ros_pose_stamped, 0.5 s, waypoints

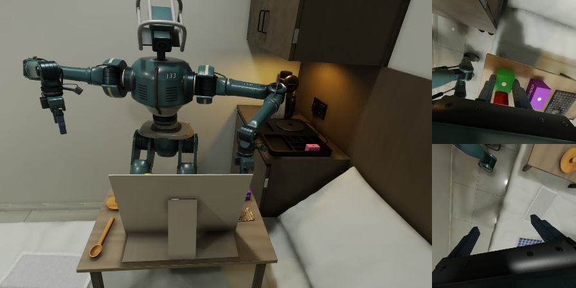R 361 -328 1056, 0 0 -100, 79 61 0, 110. L 363 399 870, -2 1 -100, 98 20 -1, 35. Base. Camera 1296 263 1494, -89 1 -45, -2 100 7
right_pose: {position: {x: 0.3611, y: -0.3279, z: 1.0565}, orientation: {x: -0.442, y: -0.897, z: 0.000, w: 0.000}}
right_gripper: {position: 0.1100}
left_pose: {position: {x: 0.3629, y: 0.3990, z: 0.8695}, orientation: {x: -0.634, y: -0.773, z: 0.001, w: 0.010}}
left_gripper: {position: 0.0354}
base: {forward: 0.0000, left: 0.0000, turn_left: 0.000}

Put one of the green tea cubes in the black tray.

right_pose: {position: {x: 0.3609, y: -0.3279, z: 1.0567}, orientation: {x: -0.442, y: -0.897, z: -0.001, w: 0.001}}
left_pose: {position: {x: 0.3611, y: 0.4026, z: 0.8937}, orientation: {x: -0.635, y: -0.772, z: 0.000, w: 0.008}}
left_gripper: {position: 0.0335}
